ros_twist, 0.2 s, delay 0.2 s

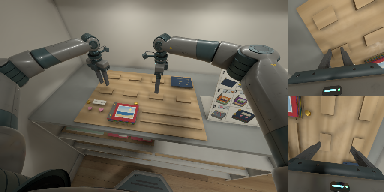R 673 6 69, 0 0 -100, 100 -1 0, 128. L 646 361 62, 0 0 -100, -29 -96 0, 39. Base. Head 9 47. Camera 135 14 529, 67 10 -73, 15 -99 0

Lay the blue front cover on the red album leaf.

right_twist: {linear: {x: 0.164, y: -0.173, z: -0.006}, angular: {x: -0.03, y: 0.00, z: 0.01}}
right_gripper: {position: 0.128}
left_twist: {linear: {x: 0.000, y: 0.000, z: 0.000}, angular: {x: 0.00, y: 0.00, z: 0.00}}
left_gripper: {position: 0.039}
cmd_vel: {linear: {x: 0.000, y: 0.000}, angular: {z: 0.00}}
head: {pan: 0.00, tilt: 0.00}
